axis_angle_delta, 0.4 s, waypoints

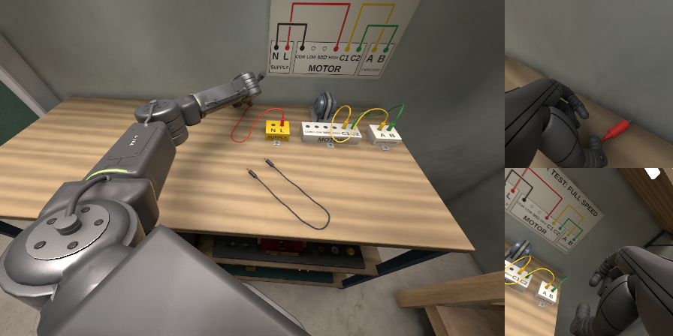R 483 -140 344, 37 10 -92, 89 24 39, 13, tips 14 21 90, 14 58 91, 5 37 62, -8 34 55, -18 33 50. L 704 447 30, 54 -3 -84, -5 -100 0, 14, tips 14 -21 91, 14 -58 91, 6 -37 62, -8 -34 56, -17 -33 50. Base. Head 32 50. Camera 119 41 450, 54 34 -77, 53 -85 0

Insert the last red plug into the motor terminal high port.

right position: 0.0 -0.1 0.0; thumb: -0.1 0.0 0.0; index: 0.0 0.1 0.0; middle: 0.0 0.0 -0.1; ring: 0.0 0.0 0.0; little: 0.0 0.0 -0.1
left position: 1.0 -0.1 -0.5; rotation: 0.00 0.00 1.00 1.3; gripper: 0.7; thumb: 0.0 -0.4 -0.1; index: 0.1 0.3 -0.1; middle: 0.0 0.0 0.0; ring: 0.0 0.0 -0.1; little: -0.1 0.0 -0.1
base: 0.0 0.0 0.0
